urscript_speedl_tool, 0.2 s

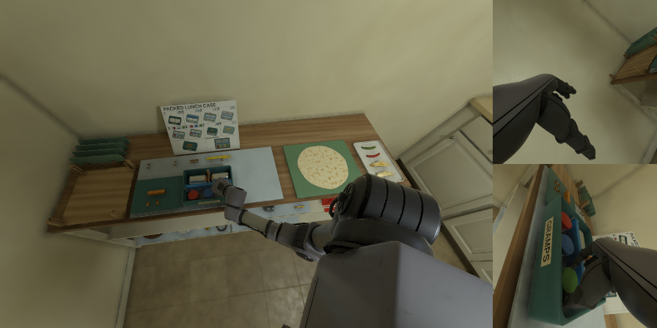R -125 877 363, 8 92 37, -91 -8 41, 32, tips 13 11 124, 23 71 126, 5 45 63, -12 43 56, -28 40 51. L -310 656 -175, -60 80 -3, 77 56 -32, 96, tips 15 12 123, 26 -105 124, 5 -106 125, -16 -106 122, -40 -102 103. Base. Camera 953, 0 86 51, 100 0 0

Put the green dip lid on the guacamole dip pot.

speedl(in_tool([0.000, 0.000, 0.000, 0.00, 0.00, 0.00]), a=5) # right
rq_move(209) # right
set_thumb([-0.004, -0.042, 0.002]) # right
set_index([0.005, 0.038, 0.009]) # right
set_middle([0.000, 0.000, 0.000]) # right
set_ring([0.000, 0.000, 0.000]) # right
set_little([0.000, 0.000, 0.000]) # right
speedl(in_tool([0.000, 0.000, 0.000, 0.00, 0.00, 0.00]), a=5) # left
rq_move(0) # left
set_thumb([0.000, 0.000, 0.000]) # left
set_index([0.000, 0.000, 0.000]) # left
set_middle([0.000, 0.000, 0.000]) # left
set_ring([0.000, 0.000, 0.000]) # left
set_little([0.000, 0.000, 0.000]) # left
set_base([0.000, 0.000, 0.00])
